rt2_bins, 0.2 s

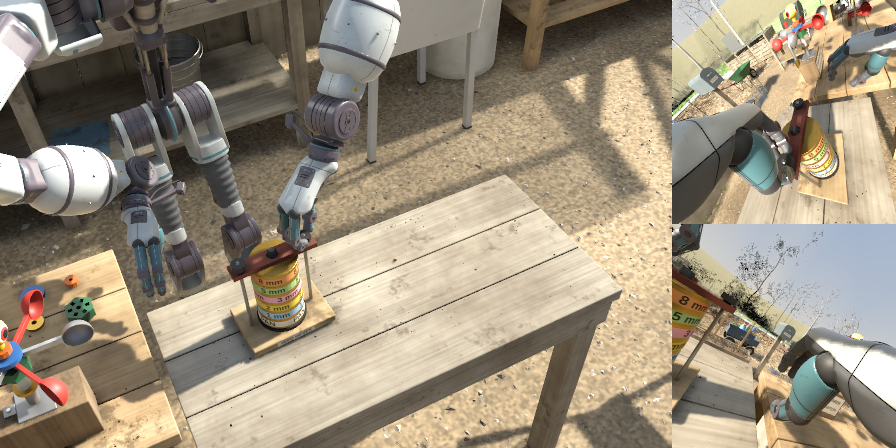R 501 -270 933, 56 -23 -79, 74 -30 61, 50, tips 21 23 153, 33 93 155, 9 93 154. L 631 23 1019, 2 0 -100, -48 88 -1, 21, tips 22 -38 152, 34 -79 154, 8 -79 154. Base. Camera 1568 -449 2088, -61 36 -71, 55 83 -5

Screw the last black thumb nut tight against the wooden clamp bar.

0 128 128 128 128 128 128 148 128 128 128 128 128 128 128 128 128 128 128 128 129 128 111 243 128 128 128 128 128 128 128 127 128 128 128 128
